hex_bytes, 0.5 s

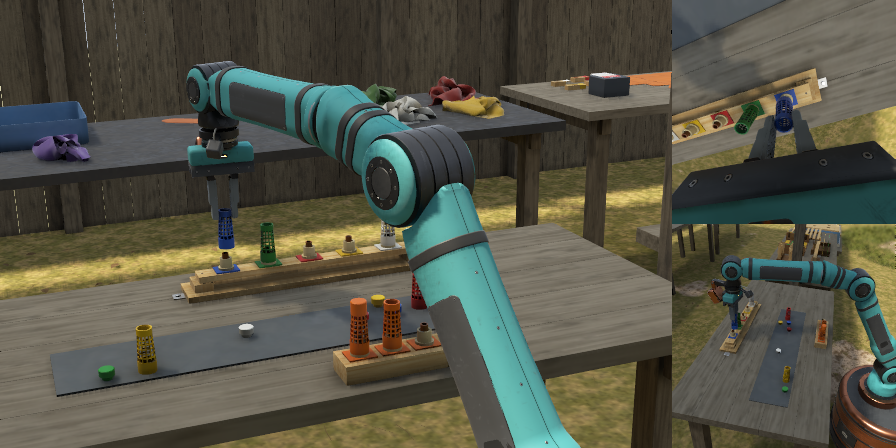R -214 480 1649, 1 100 -1, -97 0 -25, 23. Camera 634, -1 30 96, 100 3 0

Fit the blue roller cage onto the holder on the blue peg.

7FD7FC801800800800D0C
